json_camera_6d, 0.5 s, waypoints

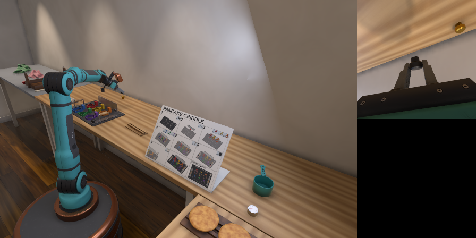R -479 -237 1779, 61 44 66, -54 -37 76, 28. Base. Camera 695, 3 -90 -43
{"arm": {"position": [-0.479, -0.237, 1.779], "rotation": [-0.575, 0.818, -0.009, -0.540, -0.371, 0.755], "gripper": 0.028}, "base": [0.000, 0.000, 0.000]}

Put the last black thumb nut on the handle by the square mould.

{"arm": {"position": [-0.675, -0.207, 1.698], "rotation": [-0.529, 0.845, -0.076, -0.646, -0.343, 0.682], "gripper": 0.000}, "base": [0.000, 0.000, 0.000]}
